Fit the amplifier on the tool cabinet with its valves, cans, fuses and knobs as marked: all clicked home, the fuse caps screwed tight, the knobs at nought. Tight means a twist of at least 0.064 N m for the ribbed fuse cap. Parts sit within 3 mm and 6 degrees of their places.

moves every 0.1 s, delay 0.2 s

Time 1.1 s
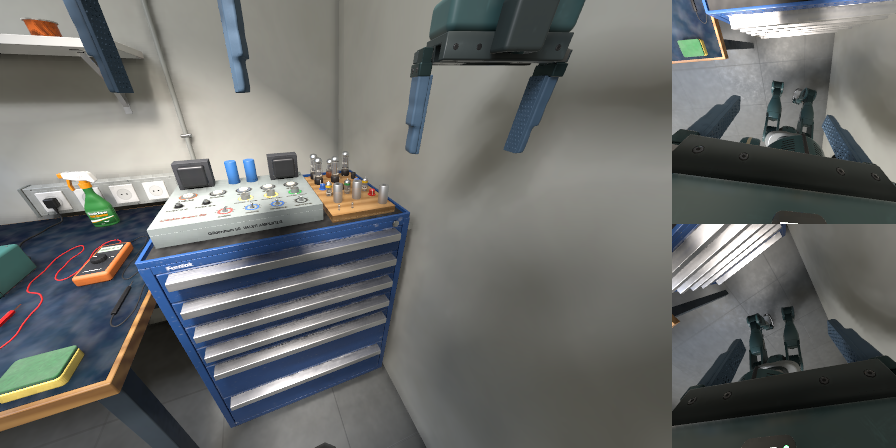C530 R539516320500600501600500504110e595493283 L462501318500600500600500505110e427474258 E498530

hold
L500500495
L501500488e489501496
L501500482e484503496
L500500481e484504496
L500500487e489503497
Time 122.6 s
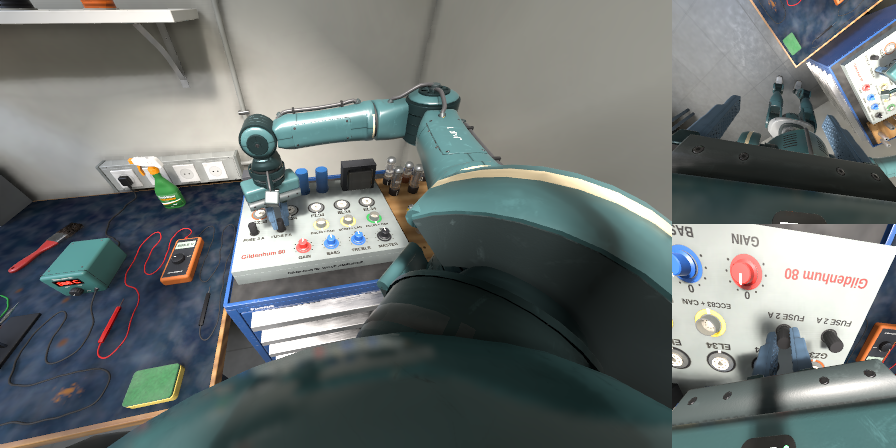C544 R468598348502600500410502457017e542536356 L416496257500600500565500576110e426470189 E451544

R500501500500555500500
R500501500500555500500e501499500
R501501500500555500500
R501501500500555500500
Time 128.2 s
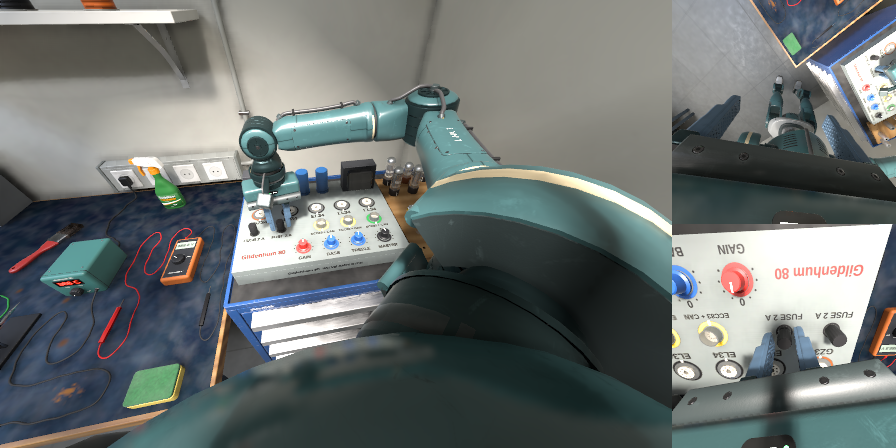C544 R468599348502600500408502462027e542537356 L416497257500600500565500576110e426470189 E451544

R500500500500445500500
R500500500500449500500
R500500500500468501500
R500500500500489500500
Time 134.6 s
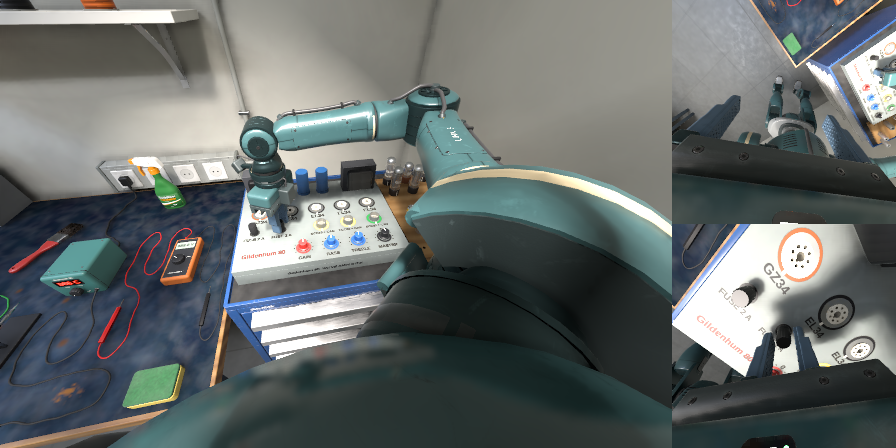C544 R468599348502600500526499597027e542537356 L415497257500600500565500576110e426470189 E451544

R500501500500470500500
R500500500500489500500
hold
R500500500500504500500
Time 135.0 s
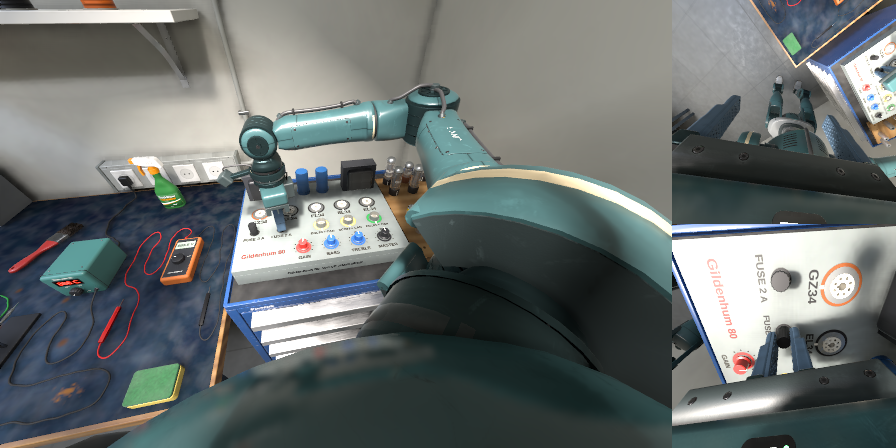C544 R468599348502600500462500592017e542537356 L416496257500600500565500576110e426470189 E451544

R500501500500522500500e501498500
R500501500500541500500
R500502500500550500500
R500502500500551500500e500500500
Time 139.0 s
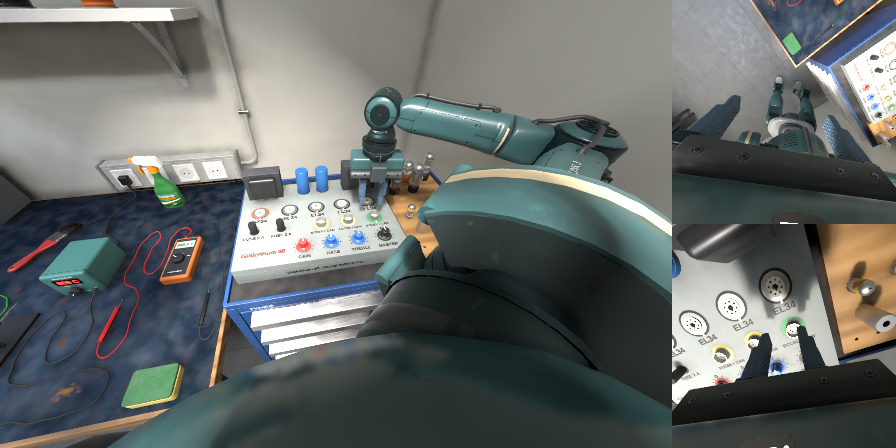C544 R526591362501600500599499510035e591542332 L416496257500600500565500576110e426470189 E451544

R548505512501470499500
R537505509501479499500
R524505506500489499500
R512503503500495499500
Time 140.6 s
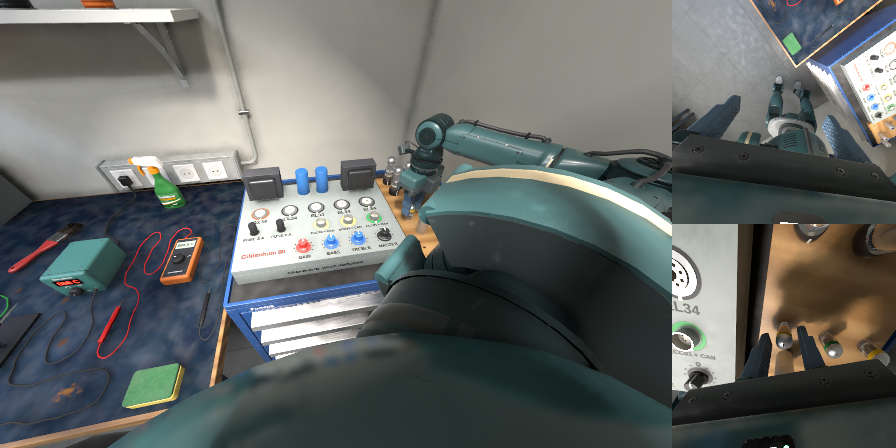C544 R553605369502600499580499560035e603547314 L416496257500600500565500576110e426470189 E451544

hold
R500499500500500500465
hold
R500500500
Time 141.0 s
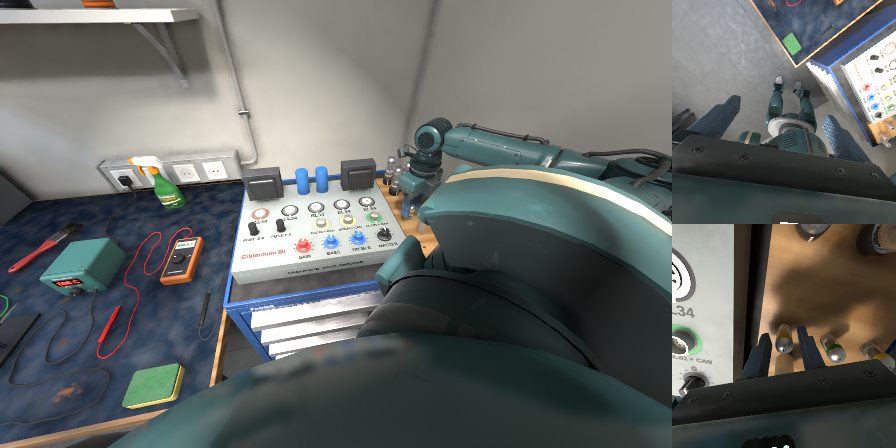C544 R553606369502600499580499560033e603547314 L416496257500600500565500576110e426470189 E451544

hold
hold
hold
R500489500
R497477499
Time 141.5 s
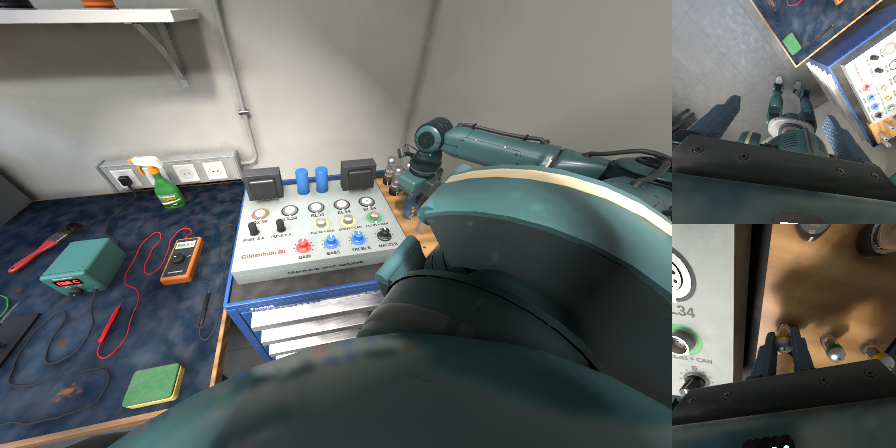C544 R553606369502600499580499560019e603547314 L416496257500600500565500576110e426470189 E451544

R488468497500501500500
R477464494500503500500
R462469491500506500500e487497523
R448477487500508500500e479496532
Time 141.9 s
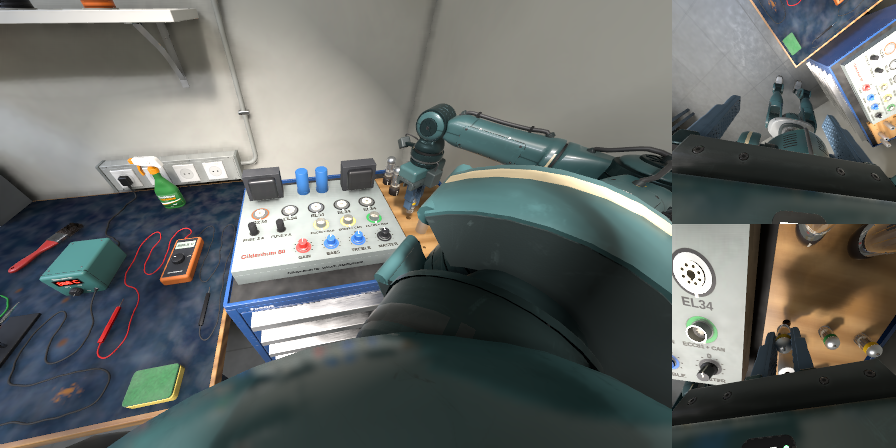C544 R551597368502600500580499559018e603546315 L416496257500600500565500576110e426470189 E451544

R441485485499509500500e475492536
R439492485499509501500e469488537
R439498484500510501500
R439499484500510501500
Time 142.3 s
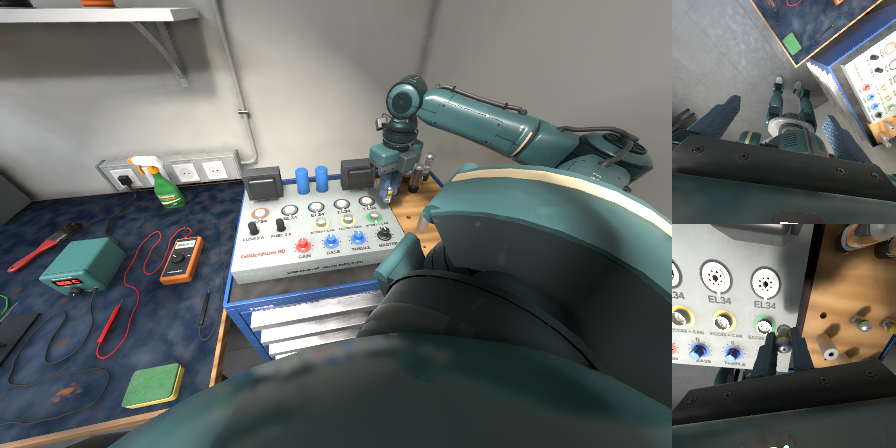C544 R530586363502600500587498550018e595544328 L416496257500600500565500576110e426470189 E451544

R442502485500509500500
R448504487500508500500
R461506490500505501500
R475505493500503501500
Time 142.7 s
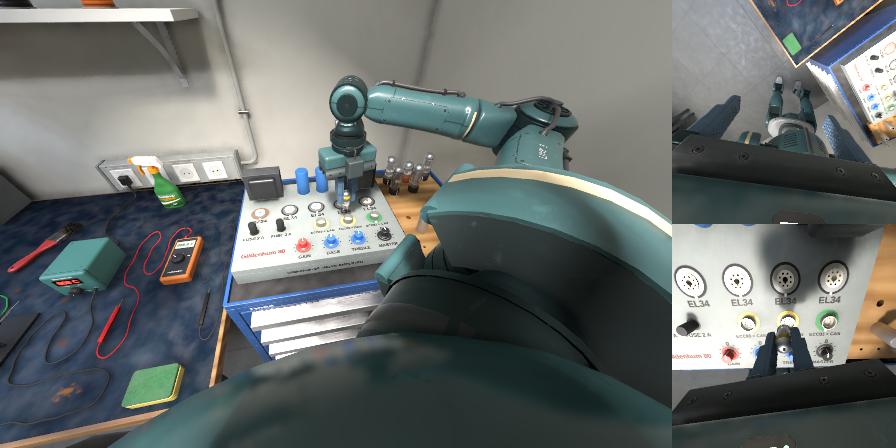C544 R507585357502600501592498539018e577538343 L416496257500600500565500576110e426470189 E451544

R488503497
hold
hold
hold
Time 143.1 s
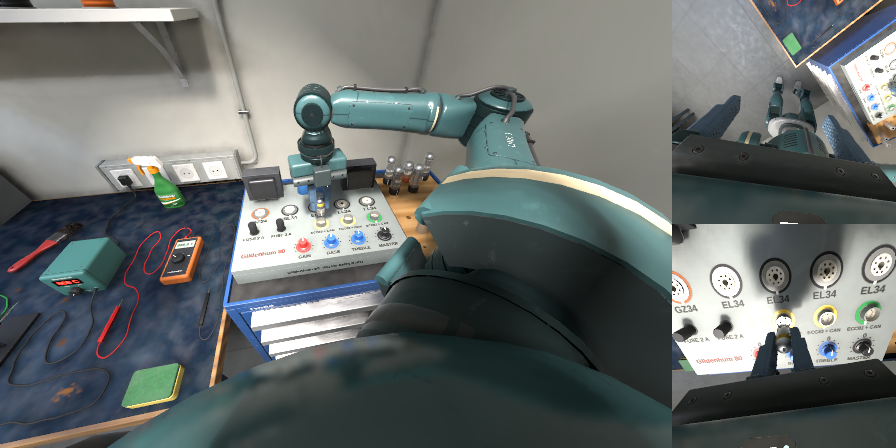C544 R492588353502600501595498532018e566536349 L416496257500600500565500576110e426470189 E451544

hold
R500508500500502500500
R501515500500503500500
R501514500
R500510500
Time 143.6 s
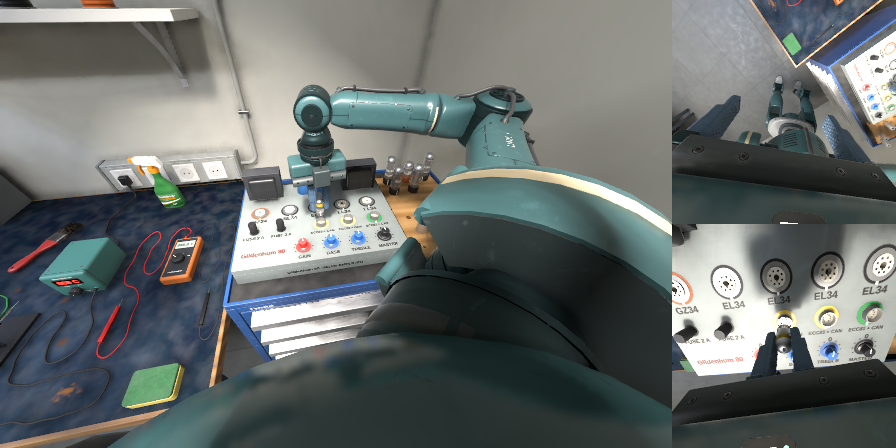C544 R492588353502600501595498532018e566537349 L416496257500600500565500576110e426470189 E451544

R500510500
R500511500
R500507500
hold
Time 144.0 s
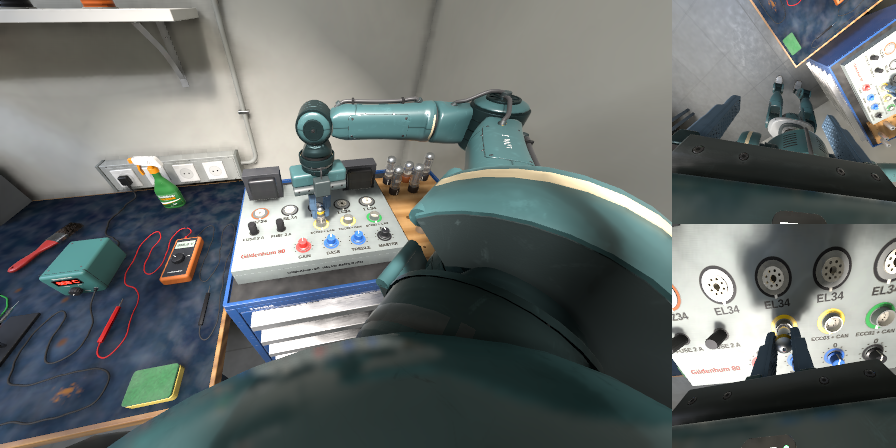C544 R492594353502600501595498530018e567538349 L416496257500600500565500576110e426470189 E451544

hold
R500505500
R500507500
R500510500
R500512501
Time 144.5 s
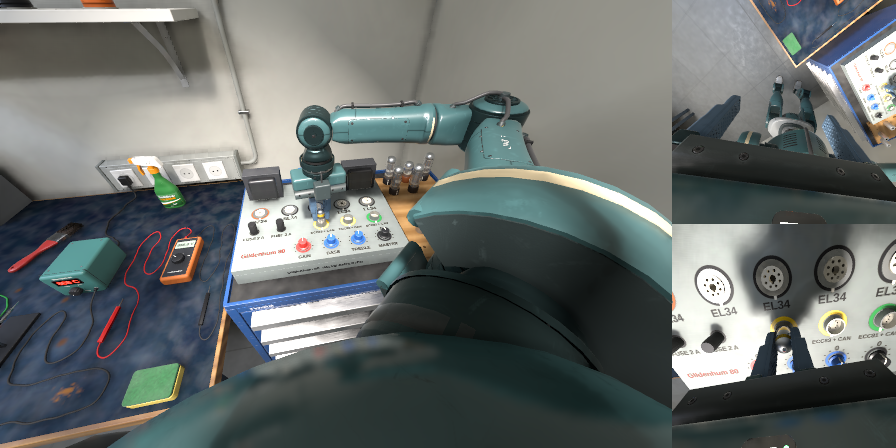C544 R492596353502600501595498530018e567538349 L416496257500600500565500576110e426470189 E451544

R500514501
R500514500
hold
R500514500499501500500
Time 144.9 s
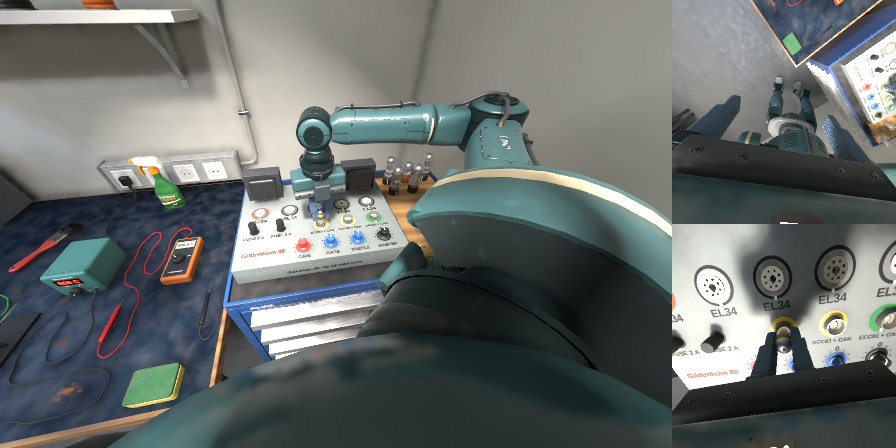C544 R492596353502600501595498530018e566538350 L416496257500600500565500576110e426470190 E451544

R500509500
R500505500
R500501500
R500499500
R500498500
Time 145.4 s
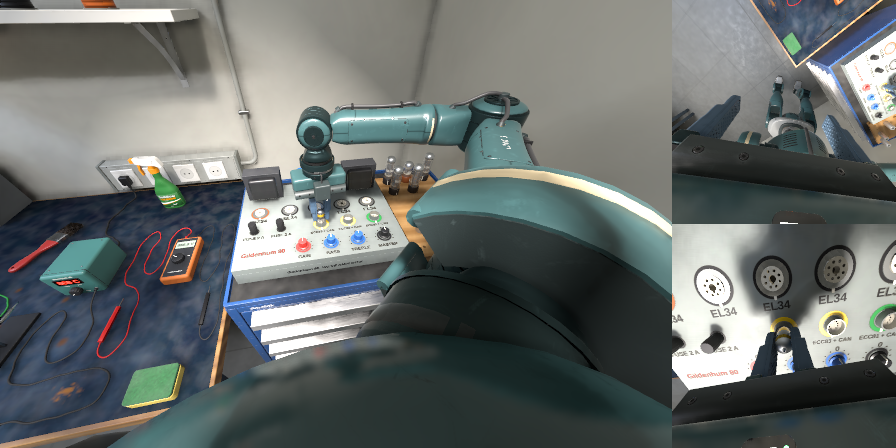C544 R492596353502600501595498530018e567538349 L416496257500600500565500576110e426470189 E451544

hold
hold
R500499500500500500516
R500500500
hold
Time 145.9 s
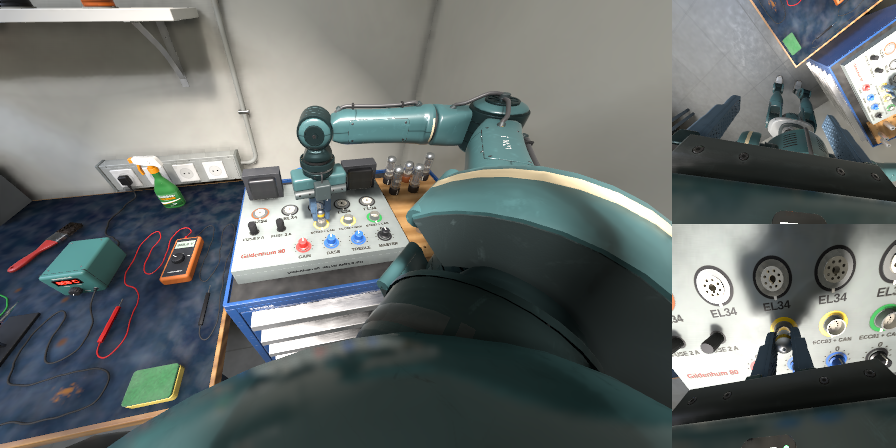C544 R492596353502600501595498530018e567538349 L416496257500600500565500576110e426470189 E451544

R500499500
R500488500
R500476500e500492499
R502472500
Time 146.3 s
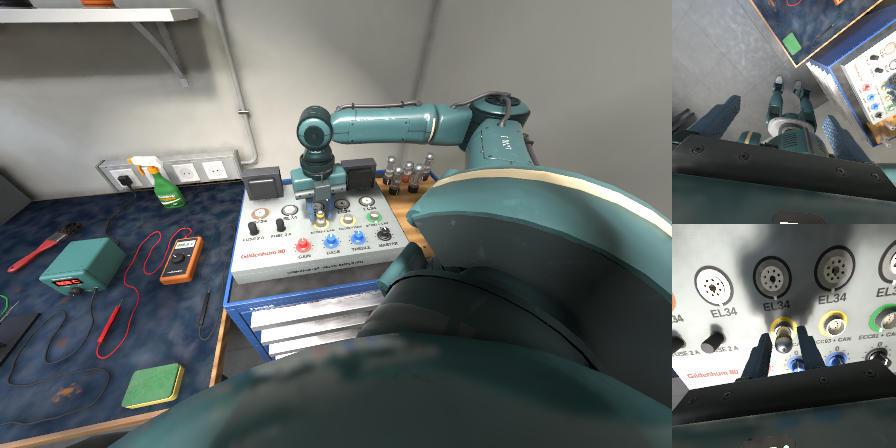C544 R492596353502600501595498530034e567538349 L416496257500600500565500576110e426470189 E451544

R506475501500501500500
R520486505499503500500
R535496509499505500500
R549501511500507500500
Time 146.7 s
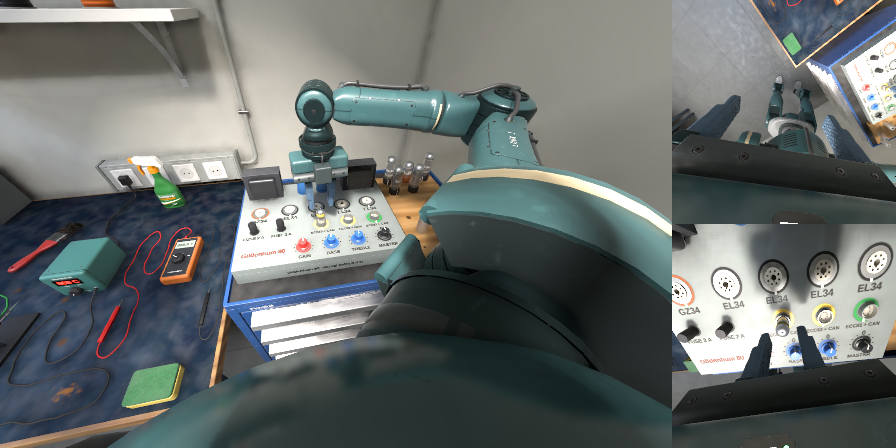C544 R494585353502600501596498529034e568536348 L416496257500600500565500576110e426470189 E451544

R557504513500508500500
R561505514500509499500
R562506515500509499500
R561507514500509499500e532514462
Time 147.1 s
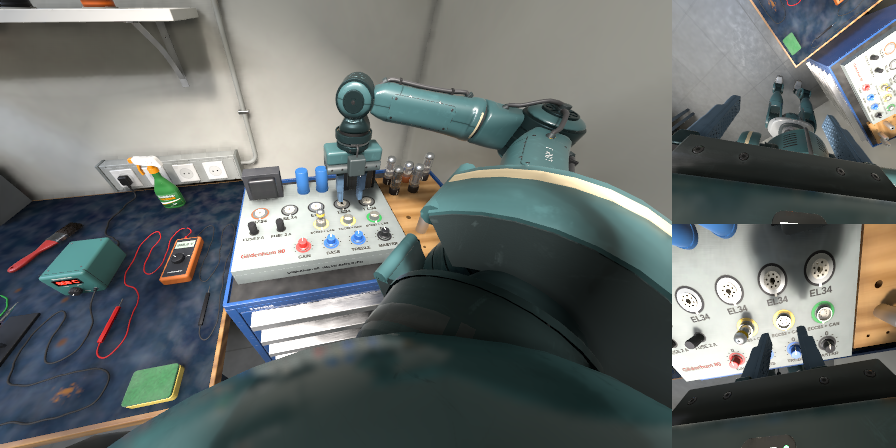C544 R513585358501600500598499520034e584540338 L416496257500600500565500576110e426470189 E451544

R561507514500509500500e528514462
R561508514500508500500e522511465
R561508515500508499500e518508468
R561508515500509499500e514505472
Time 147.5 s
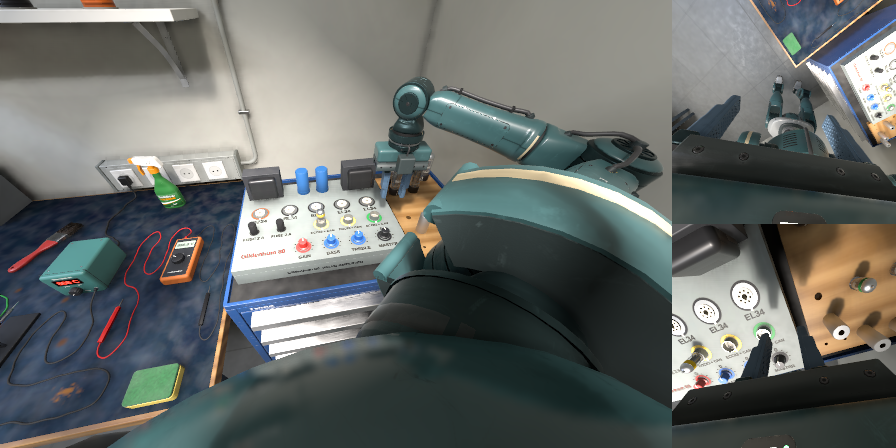C544 R540587364501600499600499506034e599545321 L415496257500600500565500576110e426470189 E451544

R560509514500509499500e510506477
R558509514501508499500
R551508512501507500500
R538507509500505500500
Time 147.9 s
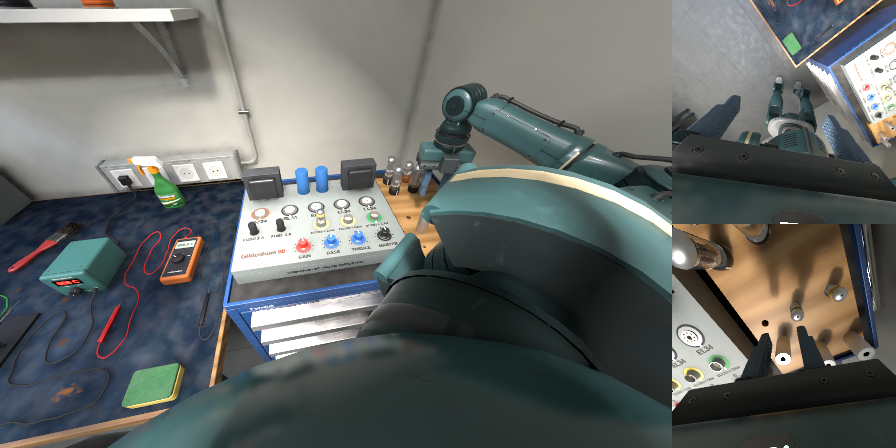C544 R563590370501600499600498495034e606549309 L416496257500600500565500576110e426470189 E451544

R525506506
R512504504500501499500
hold
hold
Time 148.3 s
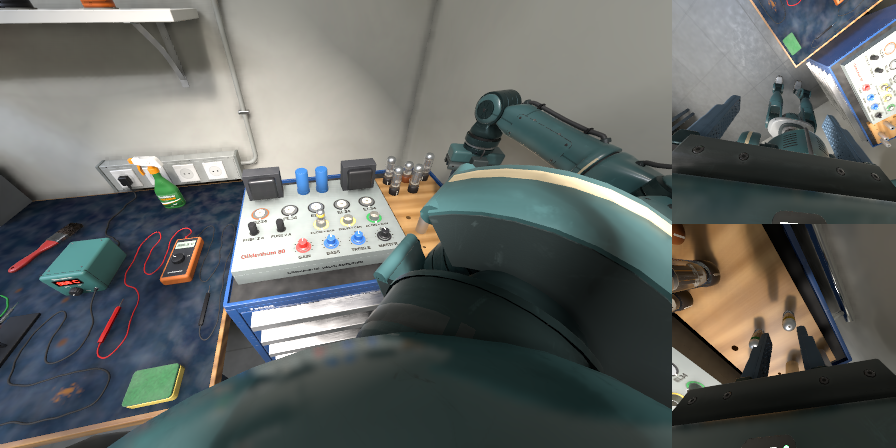C544 R583594375501600498599499486034e607549305 L416496257500600500565500576110e426470189 E451544

hold
hold
R500507500
R501515499
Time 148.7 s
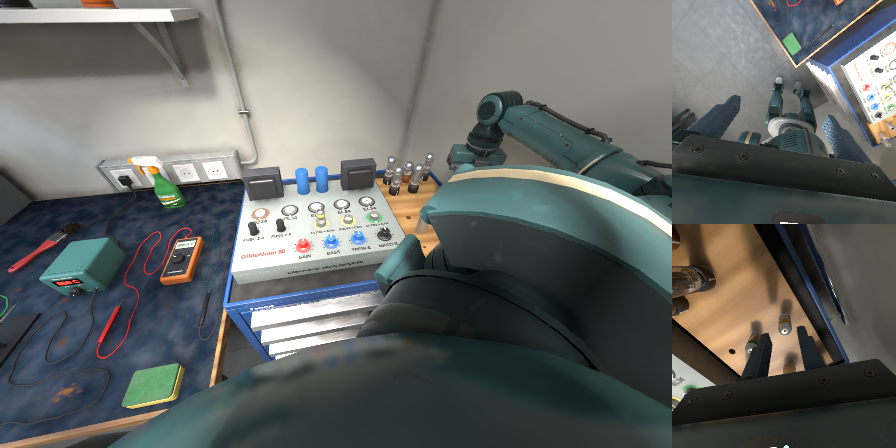C544 R584594375501600499599498485034e607549305 L416496257500600500565500576110e426470189 E451544

R501519499
R500519500e500506498
R500517500
R500513500
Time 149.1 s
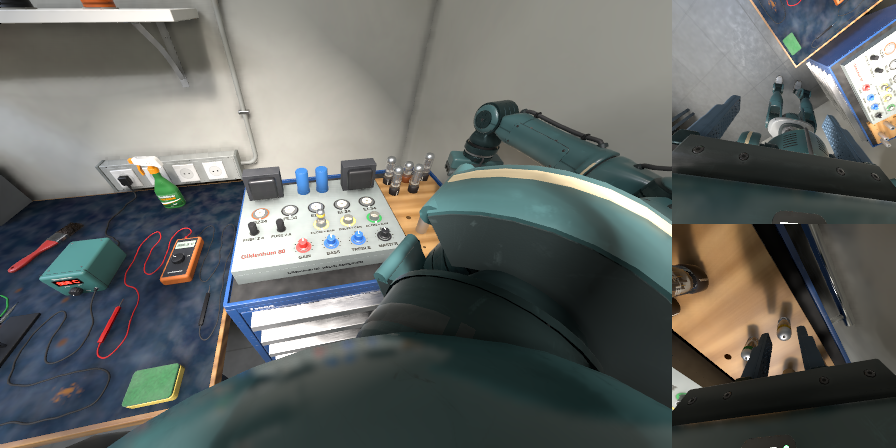C544 R584600375502600498599498485034e607549304 L416496257500600500565500576110e426470189 E451544

R500507500
hold
R500500500
R500500500500500500465
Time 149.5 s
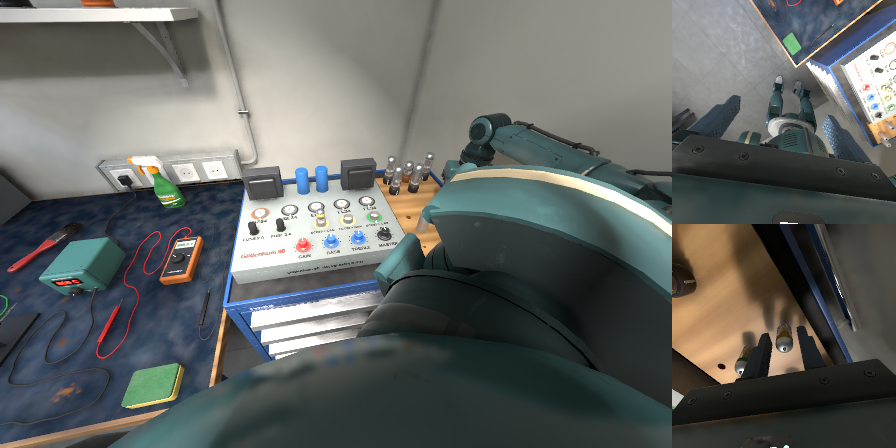C544 R584605375501600499599498485034e607551304 L416496257500600500565500576110e426470189 E451544

hold
hold
hold
hold
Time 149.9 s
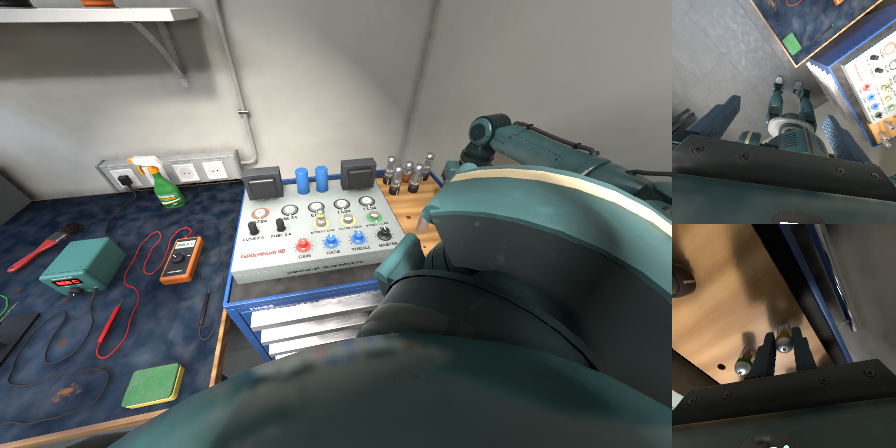C544 R584605375501600499599498485020e607551304 L416496257500600500565500576110e426470189 E451544

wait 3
R500490500
R499480500
R491470498500498500500
R481464495500496500500
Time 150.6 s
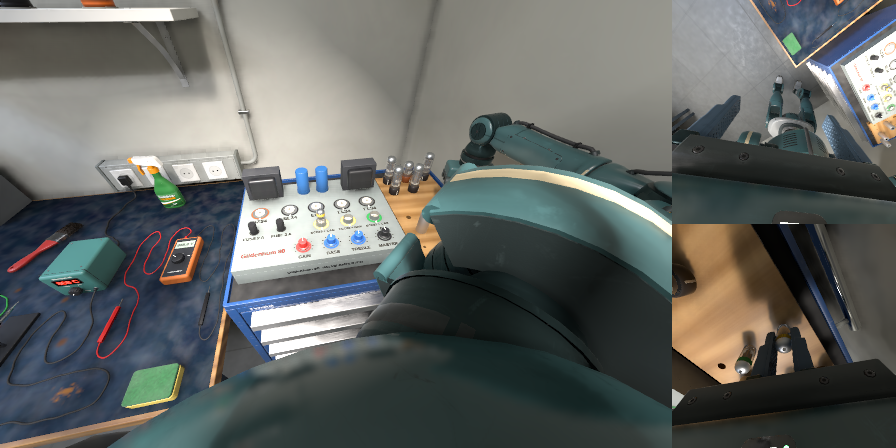C544 R585604375501600499599498485019e607550304 L416496257500600500565500576110e426470189 E451544

R469464492500494500500e499485507
R458468490500492500500e498479510
R450476488500490500500e495483515
R446483487500489500500e492493519
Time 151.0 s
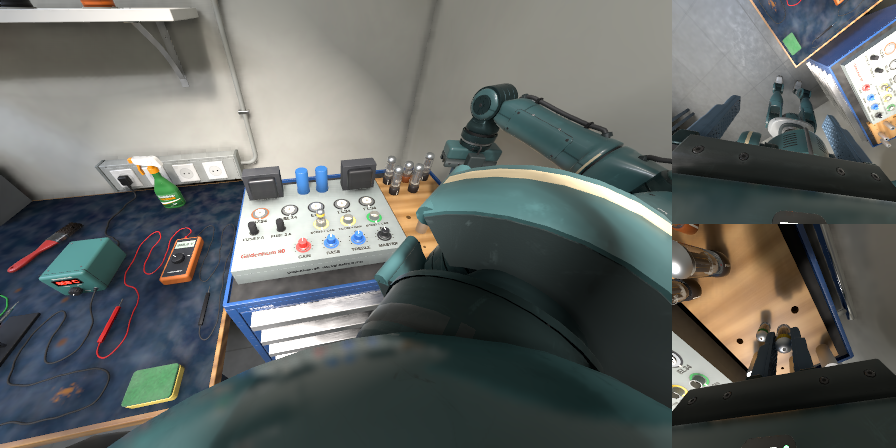C544 R577589373502600499600498490019e607546306 L416496257500600500565500576110e426470189 E451544

R445489487500488500500e490498522
R445494487500488501500e486497527
R444498487499489501500e483498529
R444501487499489500500
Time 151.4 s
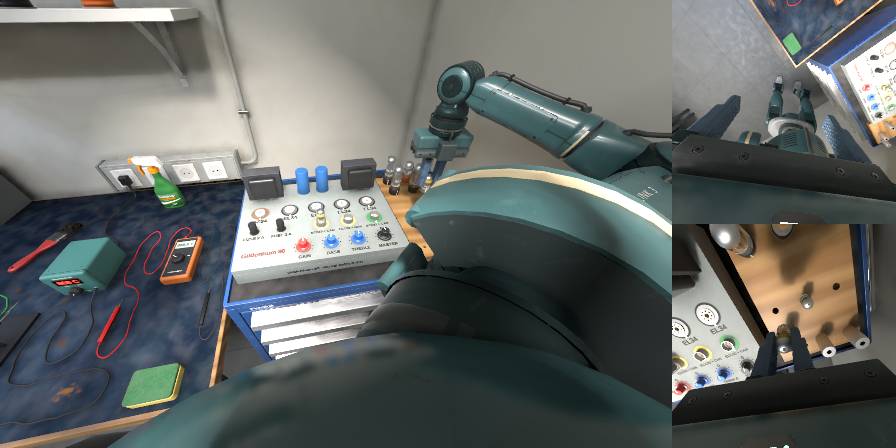C544 R557582368503600500600497504019e604542314 L416496257500600500565500576110e426470189 E451544

R444505487500489500500
R446509486500489501500
R451510488500490501500
R457511490500491500500
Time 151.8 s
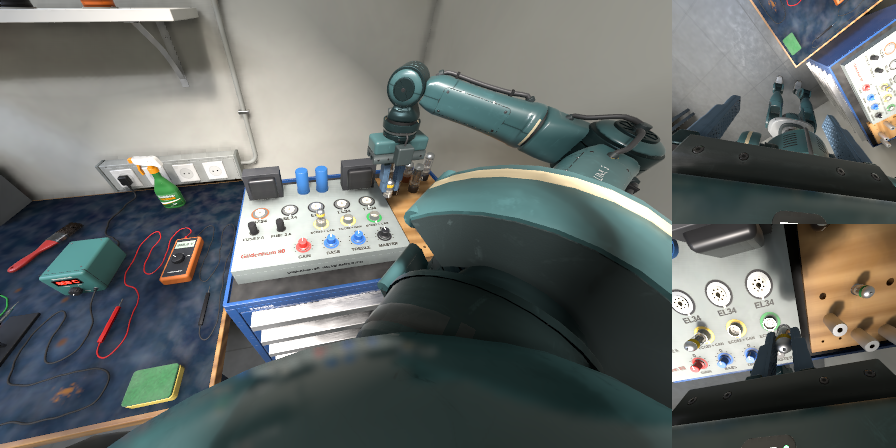C544 R533581362503600500598497522019e595540328 L416496257500600500565500576110e426470189 E451544

R469511492500494500500
R480509495
R491505498
hold
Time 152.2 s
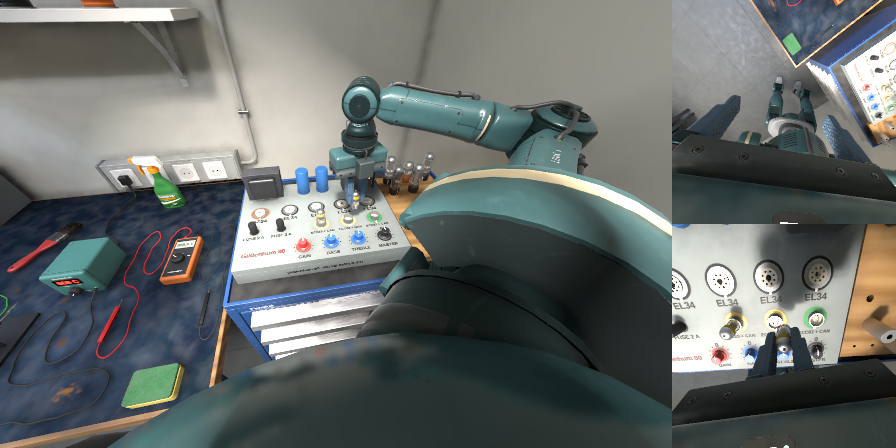C544 R512586357503600501593497536019e584539339 L416496257500600500565500576110e427470189 E451544

R500500500
R500500500
R500501500
R500508500500499500500
R500514500
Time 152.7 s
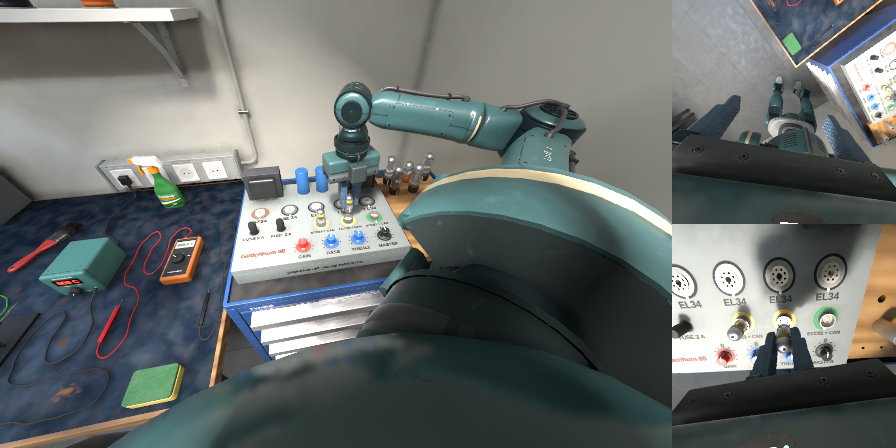C544 R509588356502600501593498536019e582539340 L416496257500600500565500576110e426470189 E451544

R500513501
R500511500
R500510500
R501510500
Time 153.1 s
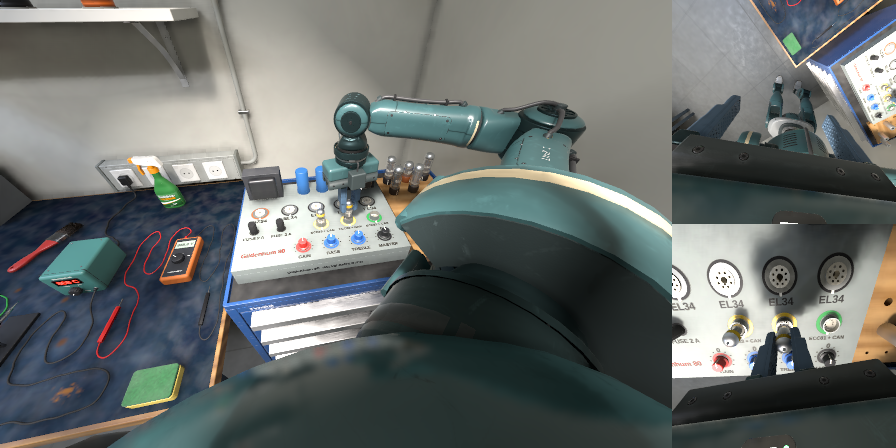C544 R509592356502600500593498537019e582539340 L416496257500600500565500576110e426470189 E451544

R501507500
hold
hold
hold
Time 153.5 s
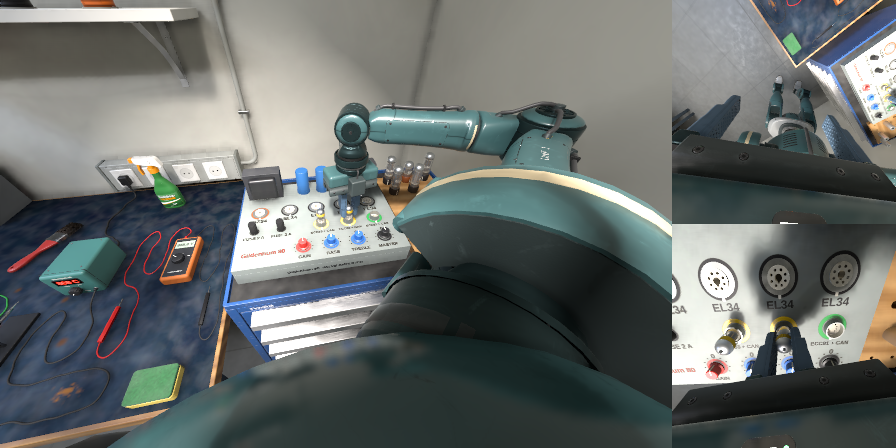C544 R509596356502600500593498537019e582540340 L416496257500600500565500576110e426470189 E451544

R500504500
R500507500
R500510500
R500512500
R500514500499500500500
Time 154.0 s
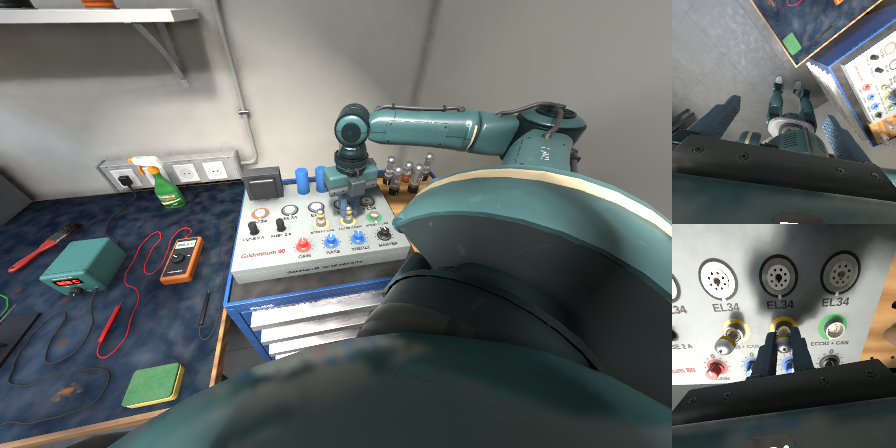C544 R509596356502600501593498537019e582540340 L416496257500600500565500576110e426470190 E451544

R500514500
R500515500
R500514500
R500510500
R500505500
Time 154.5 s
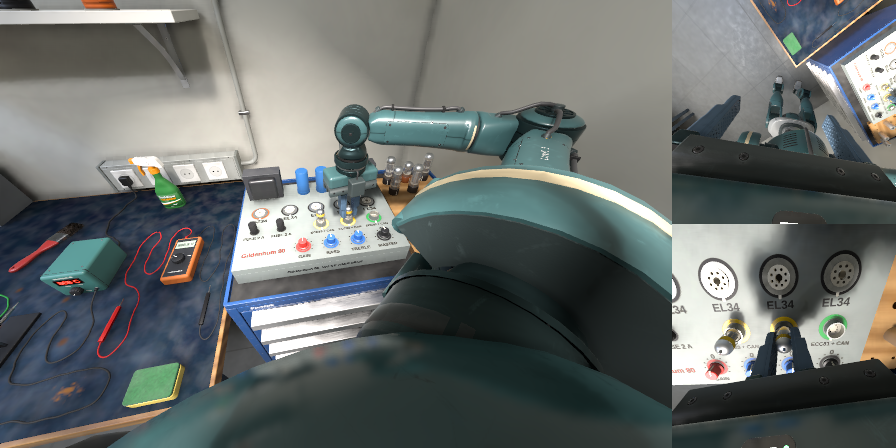C544 R509596357502600501593498537019e582540341 L416496257500600500565500576110e426470190 E451544

R500502500
R500499500
hold
hold
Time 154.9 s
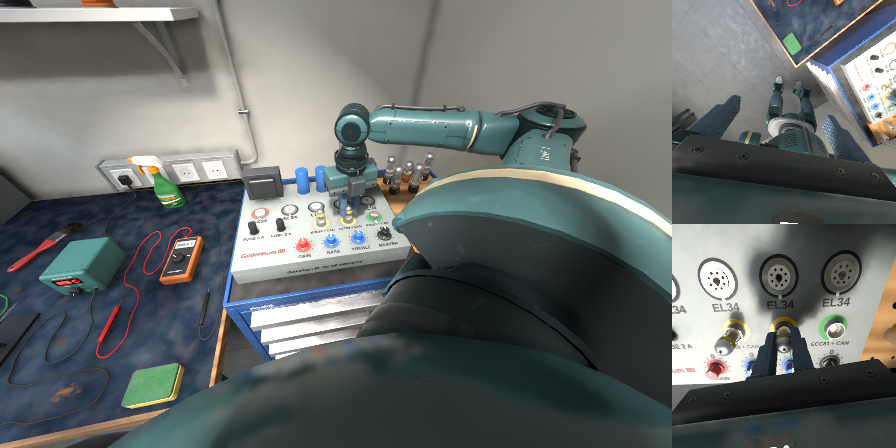C544 R509596356502600500593498537019e582540340 L416496257500600500565500576110e426470189 E451544

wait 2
R500499500500500500516
R500500500
hold
R500498500
R500488500
R500478500
